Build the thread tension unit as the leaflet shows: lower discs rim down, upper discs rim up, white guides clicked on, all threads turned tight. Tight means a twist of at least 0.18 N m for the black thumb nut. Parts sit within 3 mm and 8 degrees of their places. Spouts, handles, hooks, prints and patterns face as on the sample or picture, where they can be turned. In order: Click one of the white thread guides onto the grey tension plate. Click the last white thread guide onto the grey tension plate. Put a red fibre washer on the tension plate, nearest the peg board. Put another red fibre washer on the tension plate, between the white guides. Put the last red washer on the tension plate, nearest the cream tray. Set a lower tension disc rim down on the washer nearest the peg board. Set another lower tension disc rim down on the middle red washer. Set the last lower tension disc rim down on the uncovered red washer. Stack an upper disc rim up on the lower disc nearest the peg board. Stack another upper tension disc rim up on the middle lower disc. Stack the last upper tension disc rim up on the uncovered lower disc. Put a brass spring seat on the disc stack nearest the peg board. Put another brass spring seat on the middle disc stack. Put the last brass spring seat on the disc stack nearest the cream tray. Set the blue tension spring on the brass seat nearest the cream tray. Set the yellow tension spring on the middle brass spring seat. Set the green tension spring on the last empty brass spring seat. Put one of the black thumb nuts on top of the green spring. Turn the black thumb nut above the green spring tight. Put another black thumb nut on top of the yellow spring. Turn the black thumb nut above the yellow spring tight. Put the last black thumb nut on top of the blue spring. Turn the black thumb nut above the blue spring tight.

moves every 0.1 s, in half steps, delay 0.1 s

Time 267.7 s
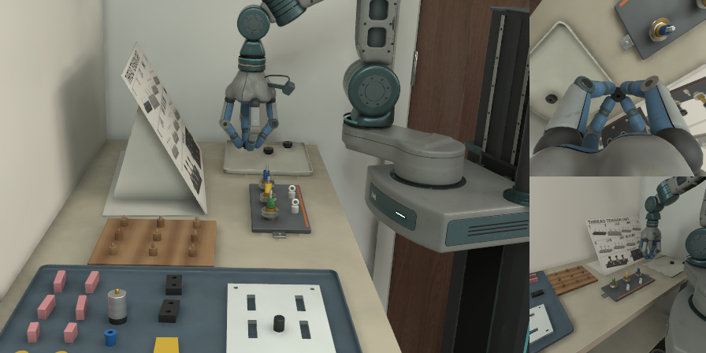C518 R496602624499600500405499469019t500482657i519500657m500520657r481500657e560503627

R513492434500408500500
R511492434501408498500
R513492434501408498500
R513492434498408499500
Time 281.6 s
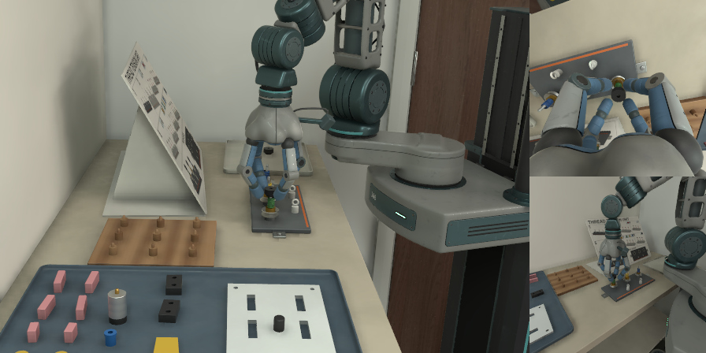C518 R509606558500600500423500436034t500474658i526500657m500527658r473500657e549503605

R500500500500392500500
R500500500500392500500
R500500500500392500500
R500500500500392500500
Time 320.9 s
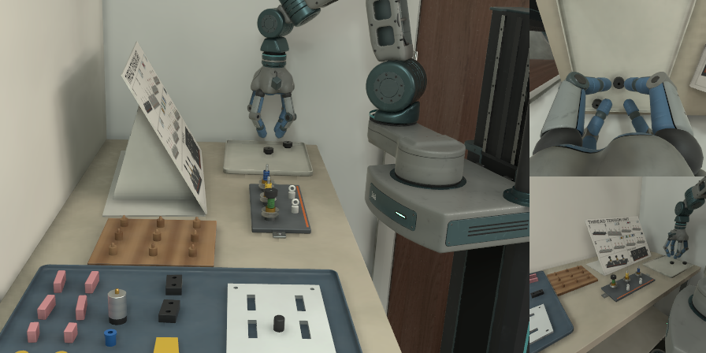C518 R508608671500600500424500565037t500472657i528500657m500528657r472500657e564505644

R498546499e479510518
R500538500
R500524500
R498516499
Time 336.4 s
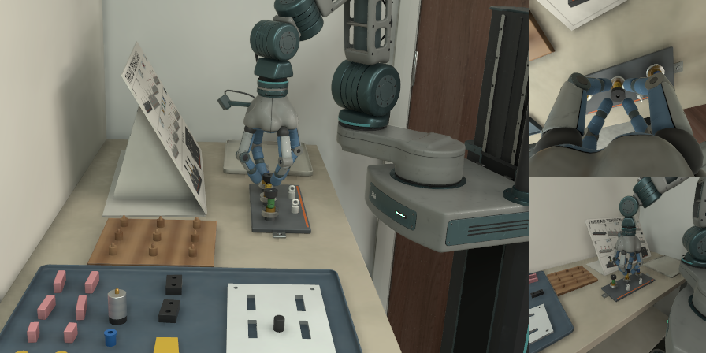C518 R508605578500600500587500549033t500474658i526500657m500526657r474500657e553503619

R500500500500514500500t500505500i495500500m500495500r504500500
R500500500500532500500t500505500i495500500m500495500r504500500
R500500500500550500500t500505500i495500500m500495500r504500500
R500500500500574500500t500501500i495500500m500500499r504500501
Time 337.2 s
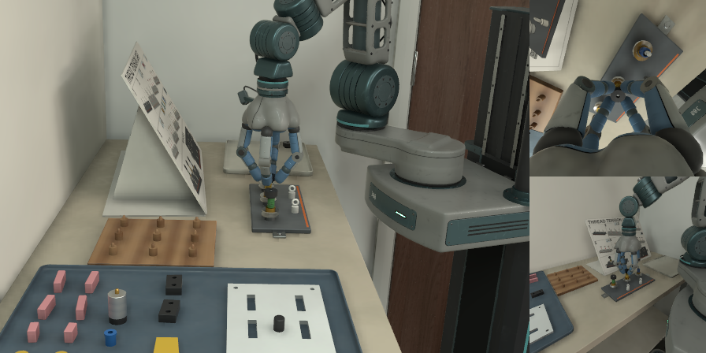C518 R508605578500600500597500475021t500481658i520500658m500521658r480500658e554503619

R502498501499608502500r516500491
R501500498500610500500
R500498500500610500500
R500498500500608500500
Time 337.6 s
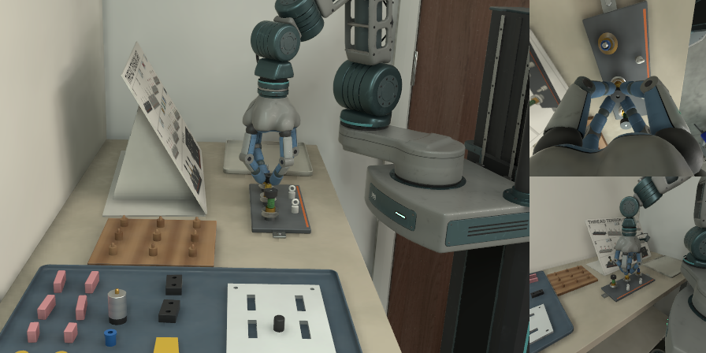C518 R508606578500600500549500413018t500482657i519500657m500519657r481500657e554503619

R500500500500608500500
R500498500500608500500
R498498499500608500500
R498500499500608500500
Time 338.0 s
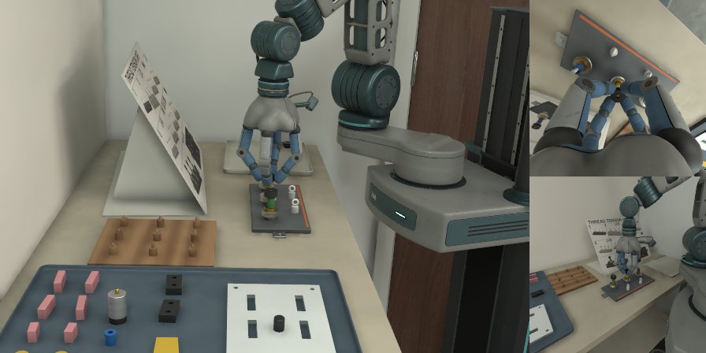C518 R508606578500600500472500404018t500482657i519500657m500519657r481500657e554503619

R498498499500610500500
R498498499500610500500
R498500499499608502500
R498498499499608502500
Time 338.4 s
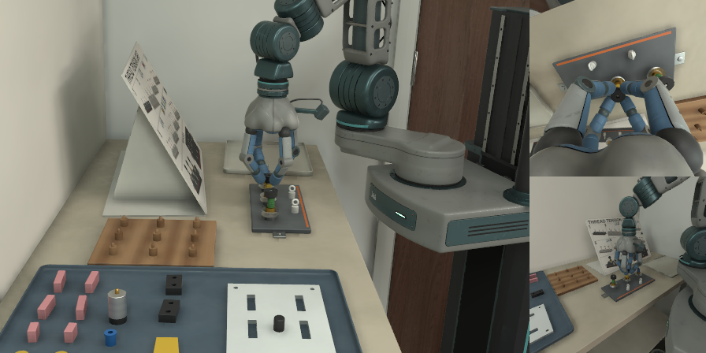C518 R508606578500600500411501454018t500482657i519500657m500519657r481500657e554503618

R498498499500608500500
R498500499500608500500e497500503
R497498501500610500500
R499498502499610502500
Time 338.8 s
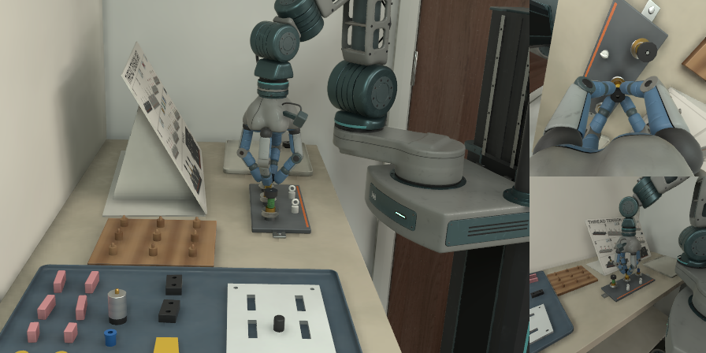C518 R508606578500600500402500521018t500482657i518500657m500519657r481500657e554503618

R499500502500608500500
R499498502500608500500
R499498502500608500500
R499500502500608500500
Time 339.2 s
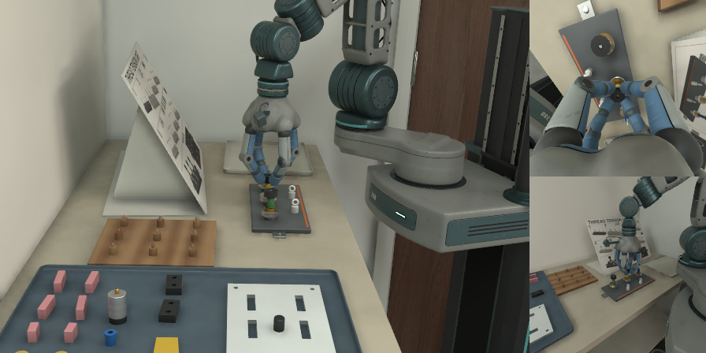C518 R508606578500600500456500590018t500482657i518500657m500519657r481500656e554503618

R499498502500610500500
R500498500500610500500
R500500500500602500500
R500498500500564500500
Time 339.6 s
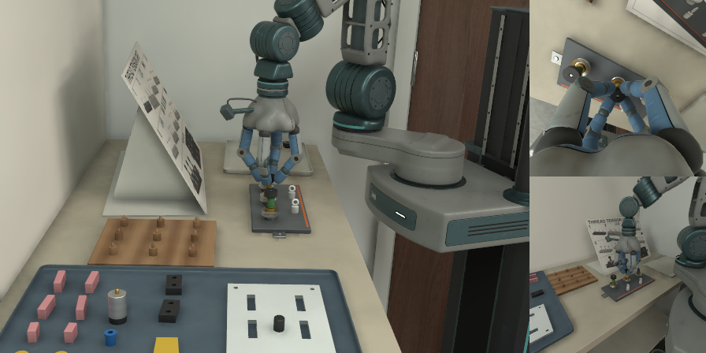C518 R508606578500600500534500594018t500482657i518500657m500519657r481500656e554503618

hold
hold
hold
hold
hold
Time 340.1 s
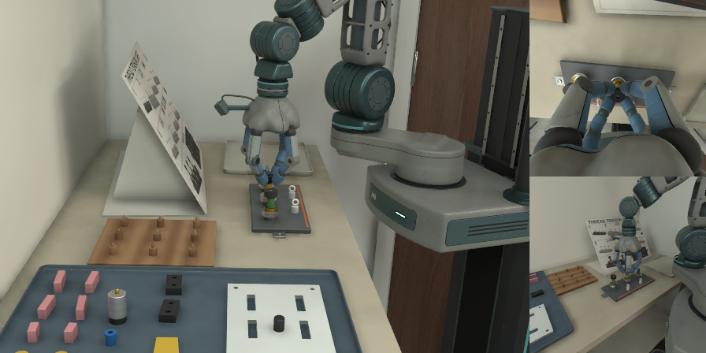C518 R508606578500600500559500581018t500482657i518500657m500519657r481500656e555503617

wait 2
R500496500500496500500t500506498i491500496m500490496r508500497
R500496500500490500500t500501500i501500500m500501500r501500500
R500498500500478500500t500498500i502500500m500502500r498500500
R502498501500462500500t500496500i504500500m500504500r496500500
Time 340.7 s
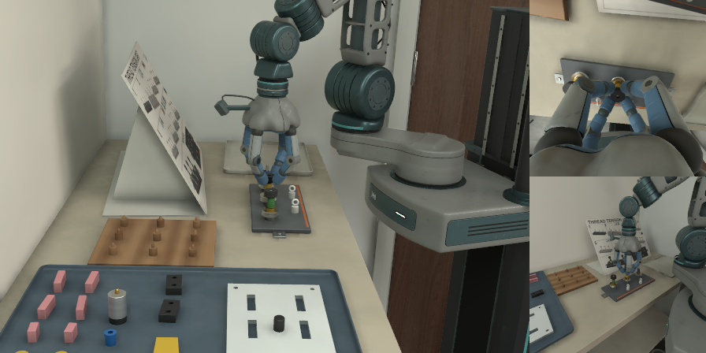C518 R508606578500600500555500584021t500481658i520500658m500521658r480500657e555503617

R501498503500440500500t500493499i506500499m500506499r493500499
R499500502500418500500t500492500i506500500r493500500
R500500500500402500500t500496500i504500500m500503500r497500500
R500500500500394500500
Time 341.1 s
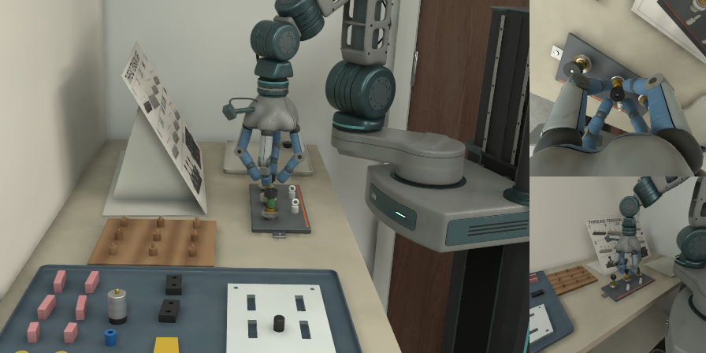C518 R508605578500600500508500600034t500474657i526500657m500526657r473500657e555503618

R500500500500390500500
R500500500500388500500
R500500500500390500500
R500500500500390500500
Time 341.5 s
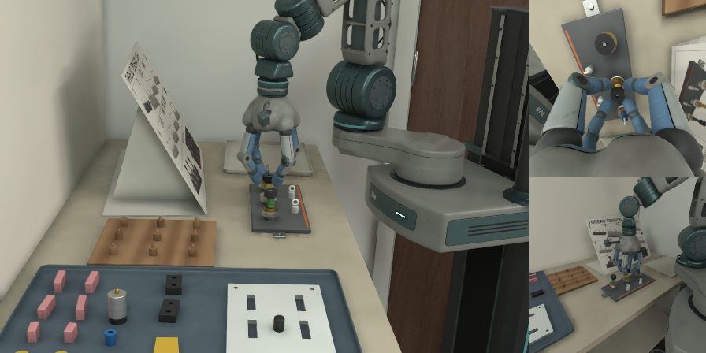C518 R508605578500600500441500581034t500473657i526500657m500527658r474500657e554503618

R500500500500390500500
R500500500500390500500
R500500500500390500500
R500500500500390500500
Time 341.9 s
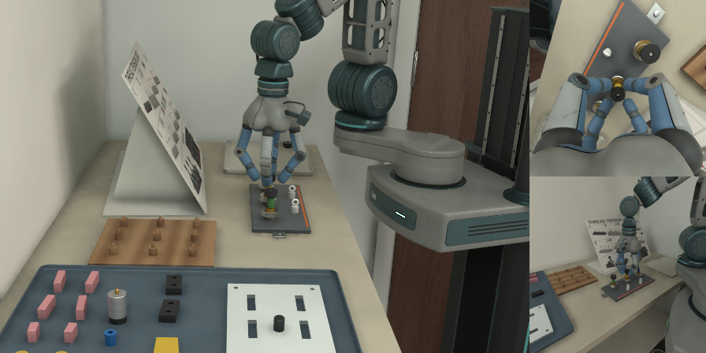C518 R508605578500600500400500503034t500473657i526500657m500527658r474500657e554503619

R500500500500390500500
R500500500500390500500
R500500500502390501500
R500500500502390501500
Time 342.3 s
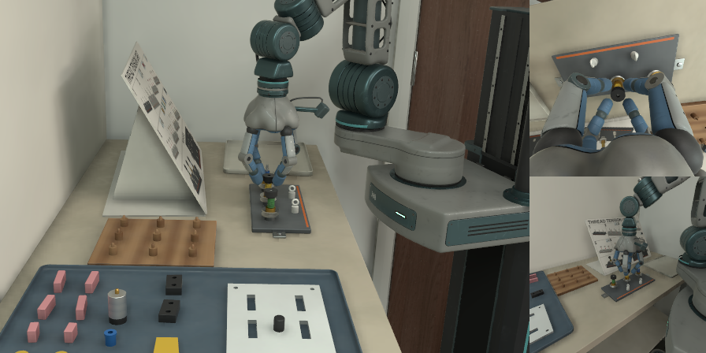C518 R508605578500600500429500429034t500473657i526500657m500527658r474500657e554503619

R500500500500388500500
R500500500500388500500
R500498500500390500500
R501498498500390500500
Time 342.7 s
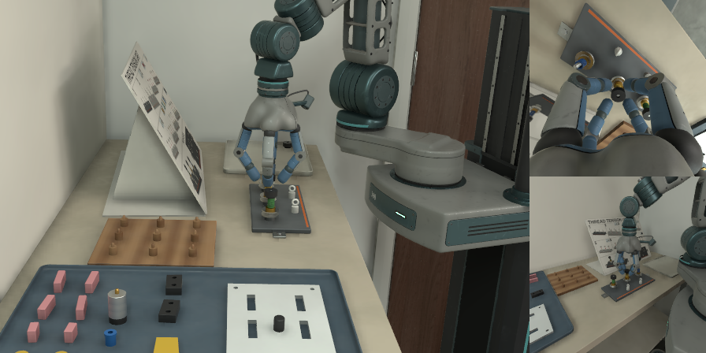C518 R508605578500600500504500400034t500473657i526500657m500527658r474500657e554503619

R500500500500390500500
R500500500500390500500
R500500500500390500500
R500500500500390500500
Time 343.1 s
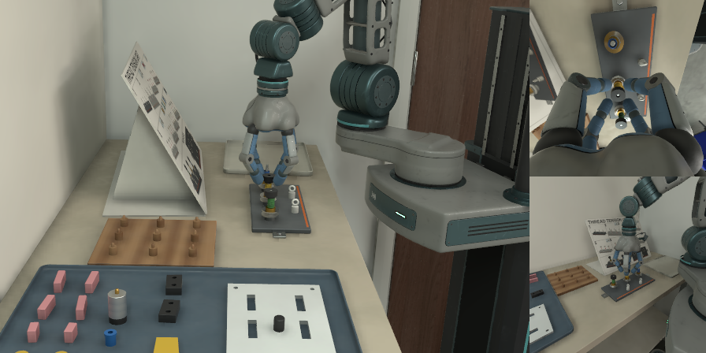C518 R508605578500600500575500434034t500473657i526500657m500527658r474500657e554503619

R500500500500390500500
R500500500499390502500
R500500500499390502500
R500500500500396500500
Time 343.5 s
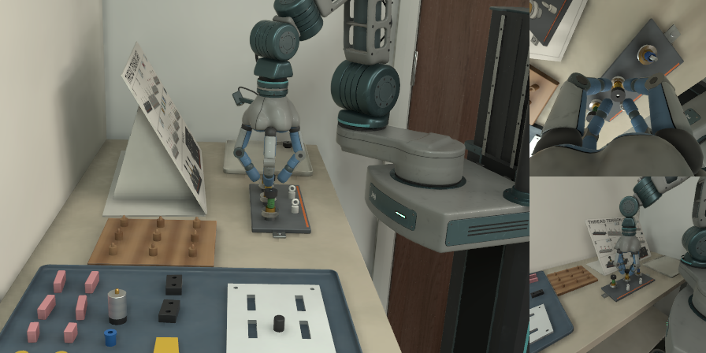C518 R508605578500600500600500509034t500473657i526500657m500527658r474500657e554503619

R500500500500434500500
R500500500500476500500
hold
hold
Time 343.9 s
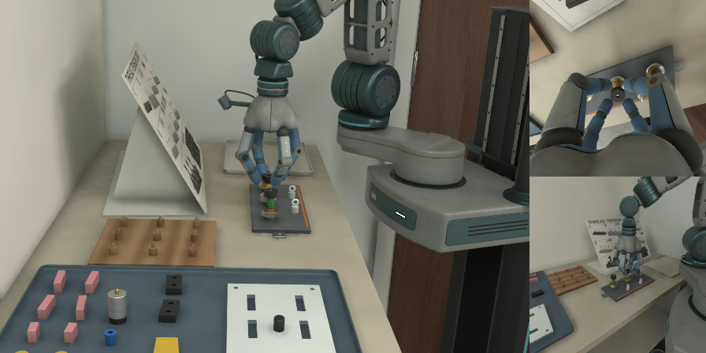C518 R508605578500600500588500547034t500473657i526500657m500527658r474500657e554503619

hold
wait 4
R500502500500506500500t500505500i495500500m500495500r504500501
R500502500500514500500
R500500500500530500500t500505500i495500500m500494500r504500500
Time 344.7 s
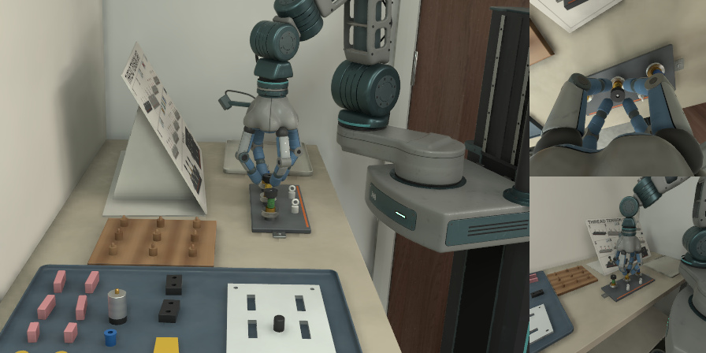C518 R508606578500600500590500544030t500476658i525500658m500525658r475500657e554503619

R500498500500548500500t500505500i495500500m500494500r505500500
R500500500500574500500t500505500i495500500m500494500r506500500
R500500500500596500500t500505500i495500500m500499500
R500500500500606500500t500502499i497500499m500495498r503500499
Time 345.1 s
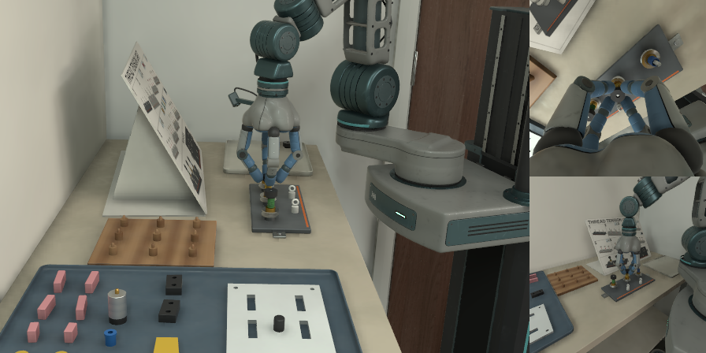C518 R508605578500600500600500502021t500481658i520500658m500520659r480500658e554503619

R500502500500608500500t500507496i490500495m500488494r510500495e497504503
R500502500500608500500t500511494i483500491m500481490r516500491
R500500500500608500500t500512493i481500489m500480489r518500490
R500500500501608498500i482500490
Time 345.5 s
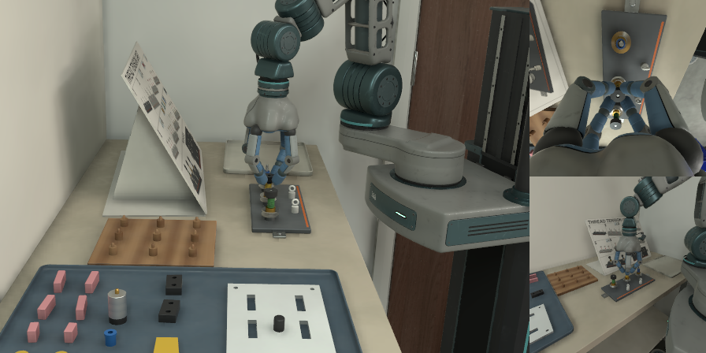C518 R508606578500600500572500430019t500482657i519500657m500519658r481500658e554503619

R500500500500608500500t500511494r517500491
R500500500500608500500m500481490
R498498499500608500500
R498500499500608500500
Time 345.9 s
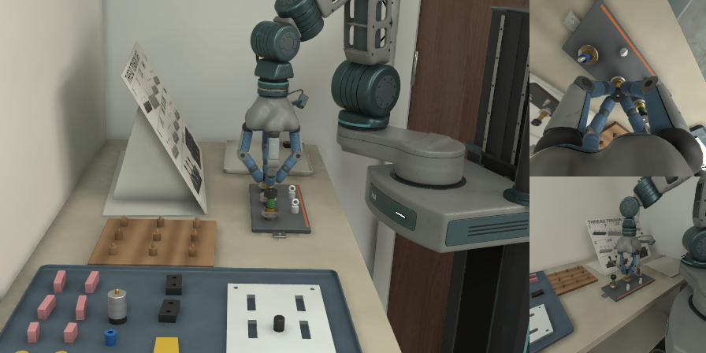C518 R508606578500600500510500401018t500482657i519500657m500519657r481500657e554503619

R498500499500608500500
R498498499500608500500
R498500499500608500500
R498500499500608500500
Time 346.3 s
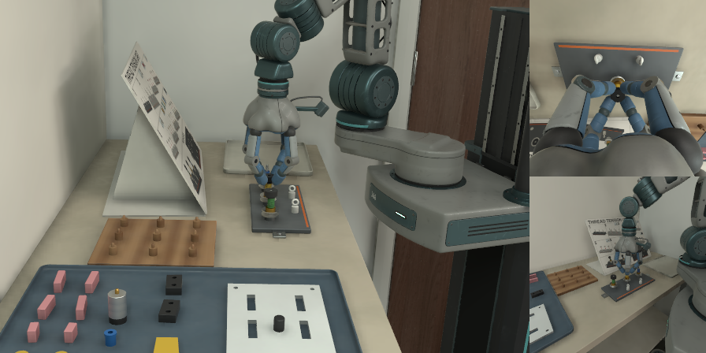C518 R508606578500600500429500430018t500482657i519500657m500519657r481500657e554503619

R498498499500608500500e499500504
R498500499500608500500
R498500499499608502500
R498500499500608500500
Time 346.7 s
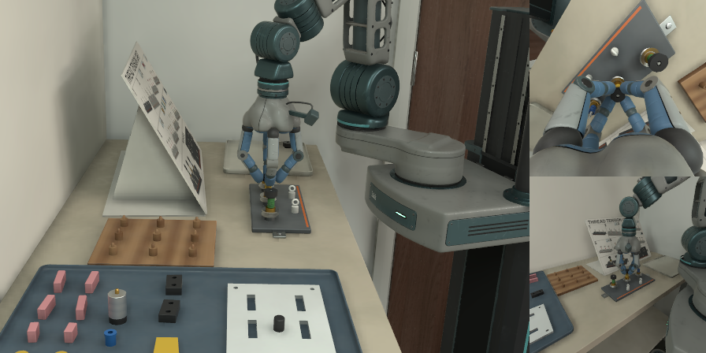C518 R508606578500600500400500502018t500482657i519500657m500519657r481500657e553503619

R497498501500608500500
R499500502500608500500
R499500502499610502500
R499498502499610502500
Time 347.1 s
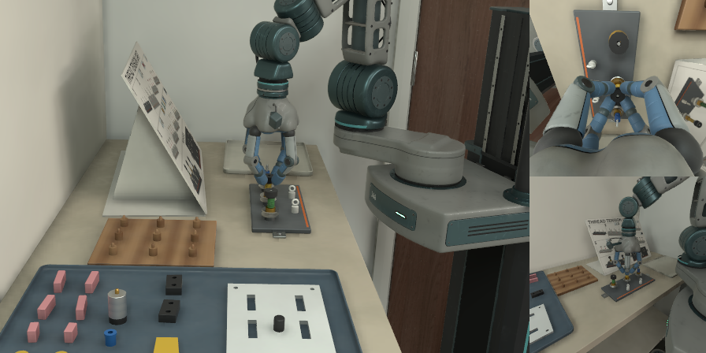C518 R508606578500600500431500573018t500482657i519500657m500519657r481500657e554503618

R500498500500608500500
R500500500500608500500e497500503
R499500502500608500500
R499498502499608502500
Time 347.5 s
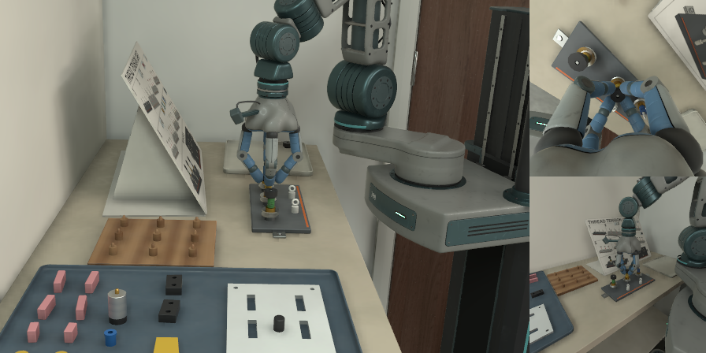C518 R508606578500600500505500600018t500482657i518500657m500519657r481500657e554503618

R500500500500600500500
R500500500500564500500
R500498500500524500500
hold
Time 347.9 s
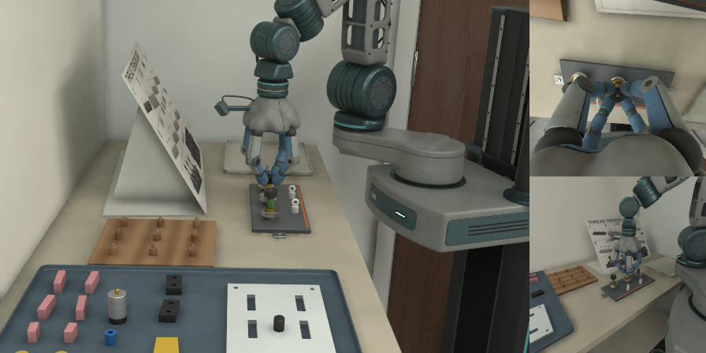C518 R508606578500600500559500581018t500482657i518500657m500519657r481500657e554503618

hold
R500500500500496500500t500508496i487500493m500486493r513500493
R500500500500490500500t500503499i495500498m500495498r505500498
R500498500500476500500t500499500i501500500m500501500r499500500
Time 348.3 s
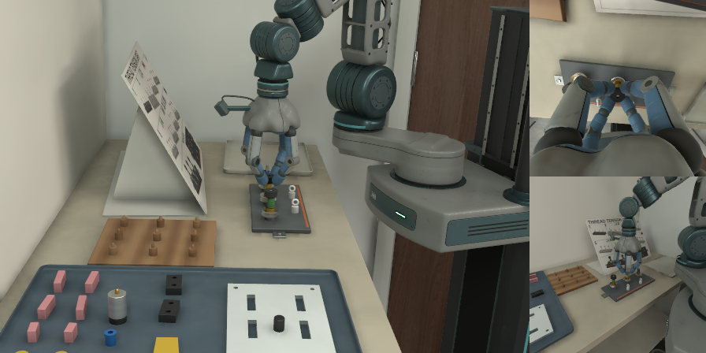C518 R508606578500600500558500582019t500481657i519500657m500519657r481500657e554503618

R500498500500462500500t500497500i503500500m500503500r497500500
R500500500500438500500t500495500i505500500m500505500r495500500
R500500500500416500500t500493500i507500500m500507500r493500500
R500500500500402500500t500495500i505500500m500505500r495500500
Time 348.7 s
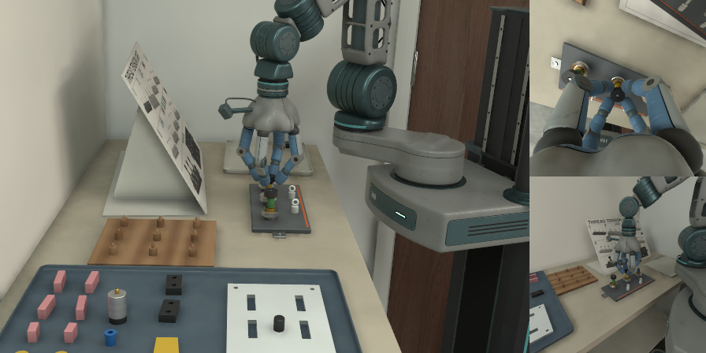C518 R508606578500600500533500594025t500478657i522500657m500522658r478500658e554503618

R500500500500394500500
R500500500500390500500
R500500500500390500500
R500500500500390500500
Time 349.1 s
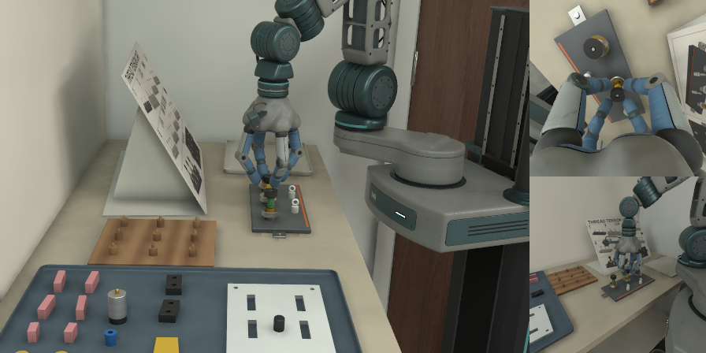C518 R508606578500600500449500586035t500473657i526500657m500527658r473500658e554503618

R500500500500388500500
R500500500501388498500
R500500500501390498500
R500500500500390500500
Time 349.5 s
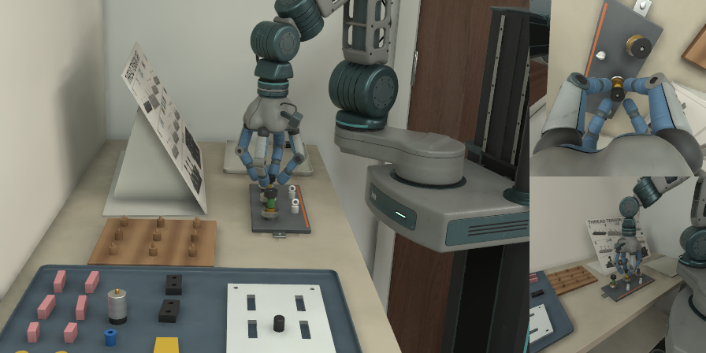C518 R508606578500600500402500522035t500473657i526500657m500527658r473500658e554503618

R500500500500390500500
R500500500500390500500
R498500499500388500500
R500500500500388500500
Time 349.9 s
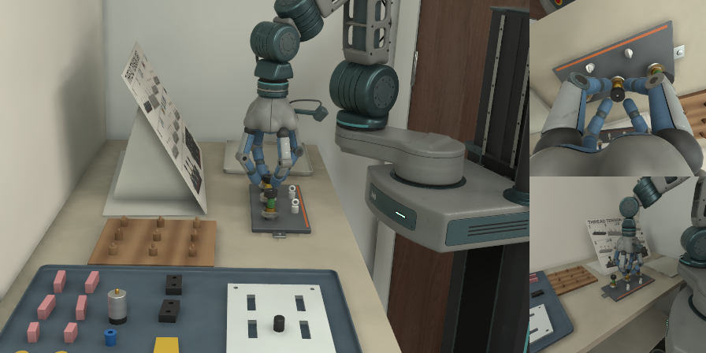C518 R508606578500600500417500444035t500473657i526500657m500527658r473500658e554503619

R500500500500390500500
R500500500500390500500
R500500500500390500500
R500500500500390500500
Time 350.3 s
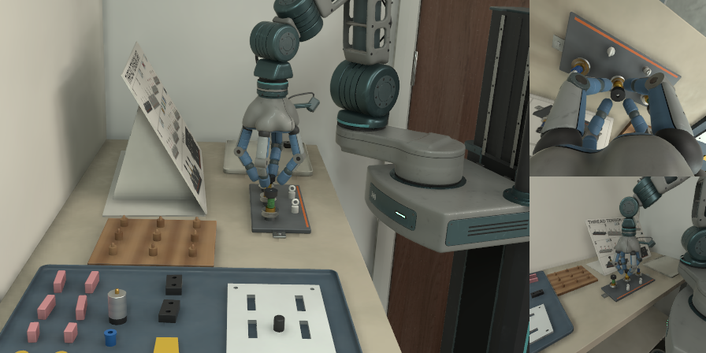C518 R508606578500600500485500401035t500473657i526500657m500527658r473500658e554503619

R500500500502390501500
R500500500502388501500
R500500500500388500500
R500500500500390500500
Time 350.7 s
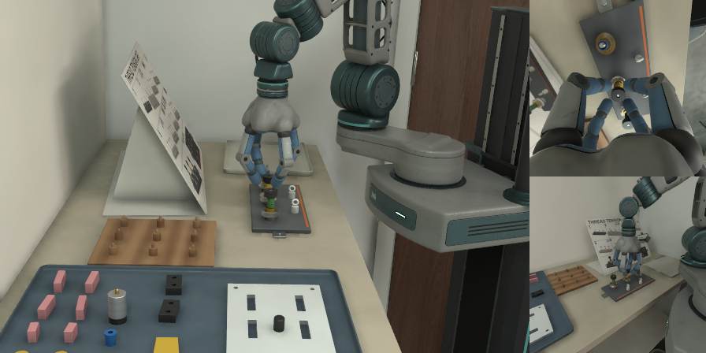C518 R508606578500600500562500421035t500473657i526500657m500527658r473500658e553503619

R500498500500390500500
R500498500500390500500
R500500500500390500500
R500500500500388500500
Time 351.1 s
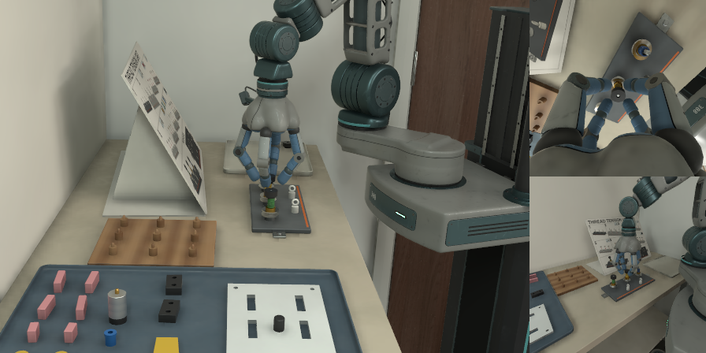C518 R508606578500600500600500491035t500473657i526500657m500527658r473500658e553503619

R500500500500396500500
R500500500500436500500
R500500500500476500500
hold
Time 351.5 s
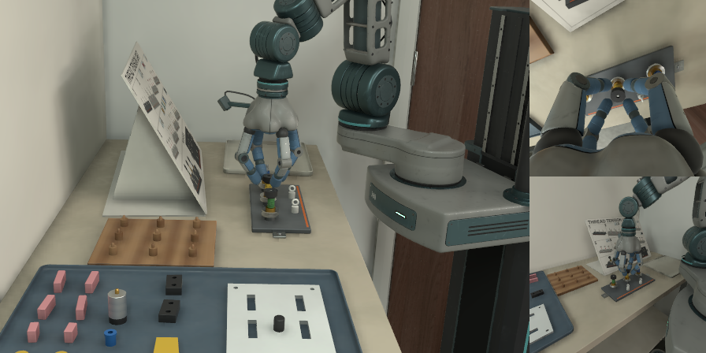C518 R508606578500600500587500548035t500473657i526500657m500527658r473500658e553503619

hold
R499500502500506500500t500504501i495500500m500494500r505500500
R499500502500514500500
R500500500500532500500t500504500i495500500m500494500r505500500
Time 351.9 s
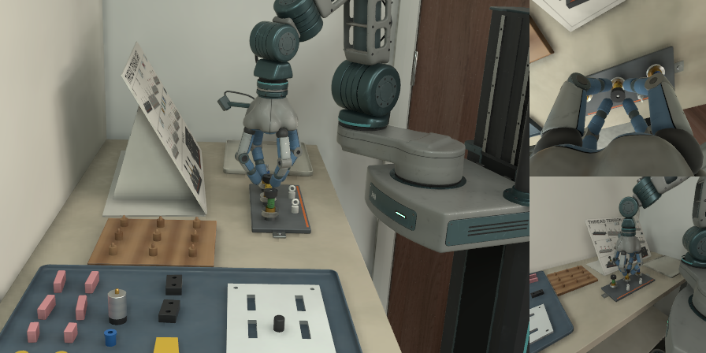C518 R507606578500600500588500547031t500475658i525500657m500525658r475500658e553503619

R500500500500550500500t500506500i495500500m500494500r505500500
R500500500499576502500t500506500i495500500m500494500r505500500
R500500500499596502500t500505500i495500500m500499499r503500500
R500500500500606500500t500501499i499500499m500497498r502500499
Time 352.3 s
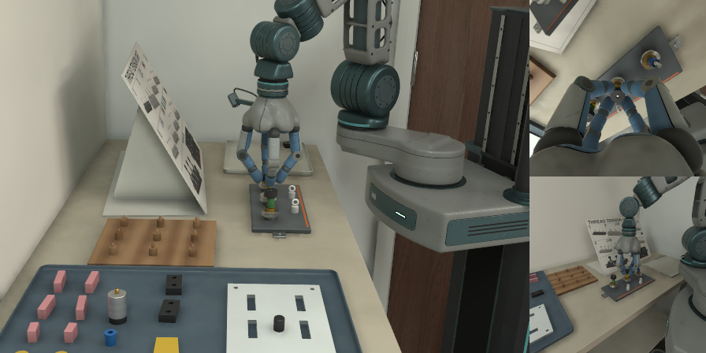C518 R508606578500600500600500504021t500480658i520500658m500521659r479500658e554503619

R500500500500608500500t500506497i493500496m500490495r509500496
R501500498500608500500t500510495i486500493m500482492r516500492e498504506
R500500500500608500500t500513493i481500490m500478489r520500489
R500500500498608499500r518500491
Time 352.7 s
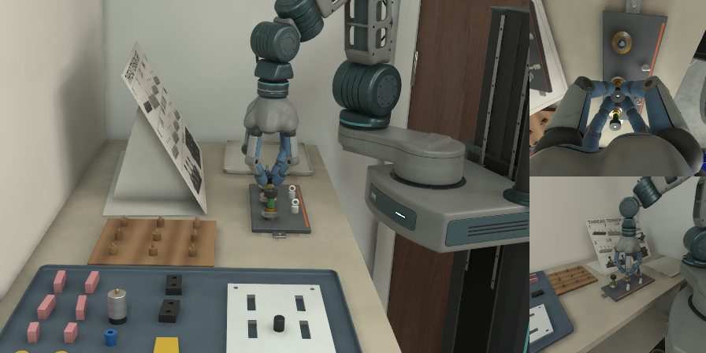C518 R508606578500600500573501431019t500482657i519500657m500520658r480500658e554503619

R498500499500608500500t500512494i483500491r519500490
R500498500500610500500m500480490
R498498499500610500500
R498498499500608500500
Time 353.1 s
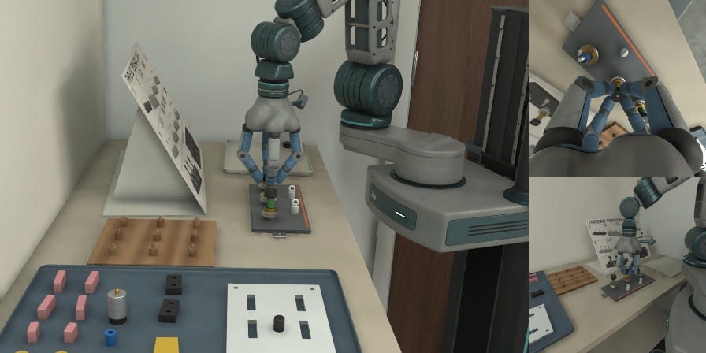C518 R508606578500600500501500400018t500482657i518500657m500519658r481500657e553503619

R498498499500608500500
R498498499500608500500
R498498499500608500500
R497498501500610500500
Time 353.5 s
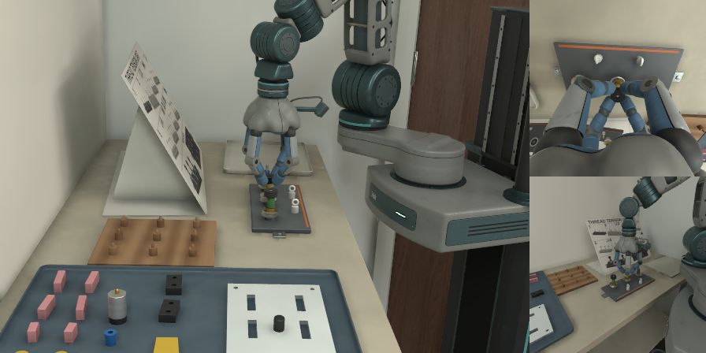C518 R508606578500600500437500422018t500482657i518500657m500519658r481500657e553503619

R497498501499610502500
R497498501499608502500
R499498502500608500500
R499500502500610500500
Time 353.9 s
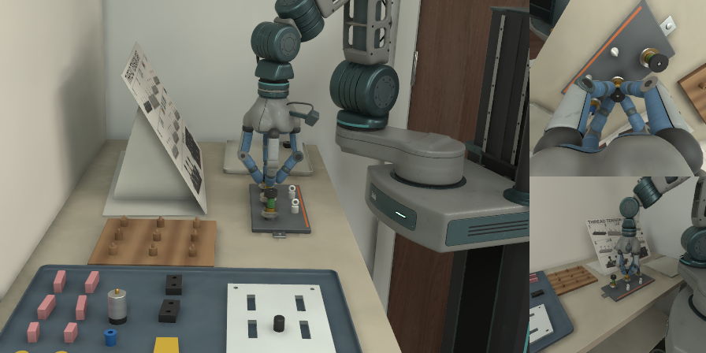C518 R508606578500600500400500501018t500482657i518500657m500519658r481500657e554503619

R499500502500610500500
R499498502500608500500
R499498502500608500500
R499498502500608500500e499500504
